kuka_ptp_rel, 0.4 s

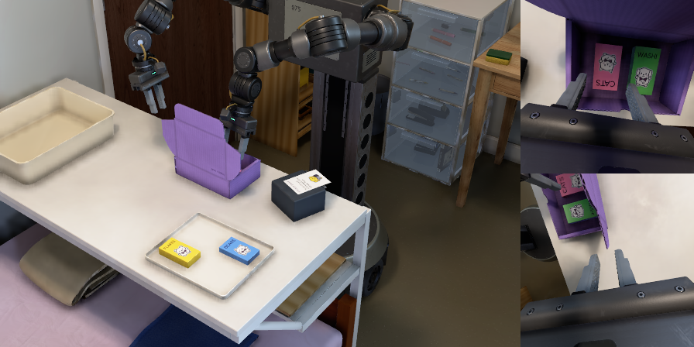R joints 117 13 -132 59 -57 50 -125, 673 -191 1039, 1 27 -96, 100 -3 0, 25. L joints 109 -1 -120 89 -57 3 -9, 589 17 916, 29 -4 -96, -15 -99 0, 62. Torso joints 692. Base. Camera 2022 1154 2124, -66 -48 -58, -59 81 0

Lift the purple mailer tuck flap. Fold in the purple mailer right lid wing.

R: PTP_REL {A1 0.18, A2 0.17, A3 0.18, A4 0.37, A5 -0.08, A6 -0.20, A7 0.10}
L: PTP_REL {A1 10.03, A2 5.76, A3 0.32, A4 0.32, A5 5.46, A6 16.51, A7 -28.82}
L: GRIP(56.4)
